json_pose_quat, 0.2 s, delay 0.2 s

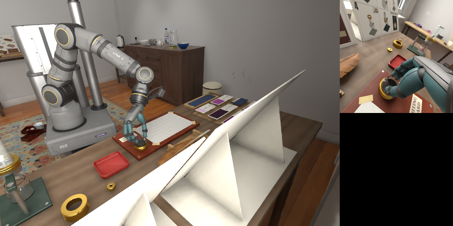R 455 209 793, 33 8 -94, 29 -96 2, 27, tips 13 18 105, 18 57 106, 3 58 105. Base. Camera 967 54 1144, -78 42 -45, 50 87 -5
{"arm": {"position": [0.455, 0.209, 0.793], "rotation": [0.013, -0.974, -0.148, -0.170], "gripper": 0.027, "thumb": [0.013, 0.018, 0.105], "index": [0.018, 0.057, 0.106], "middle": [0.003, 0.058, 0.105]}, "base": [0.000, 0.000, 0.000]}

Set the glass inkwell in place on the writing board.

{"arm": {"position": [0.460, 0.201, 0.807], "rotation": [0.011, -0.975, -0.149, -0.166], "gripper": 0.034, "thumb": [0.013, 0.014, 0.105], "index": [0.018, 0.061, 0.106], "middle": [0.003, 0.062, 0.105]}}
